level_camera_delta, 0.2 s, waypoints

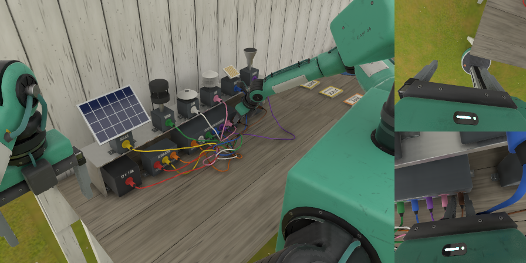R 148 752 1169, -34 87 36, 73 0 68, 20. L -243 361 317, -1 100 0, 68 0 73, 110. Base. Camera 814, -3 57 82, 100 5 0

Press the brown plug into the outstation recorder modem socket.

R500503501 L500500500500500500500 B500500500
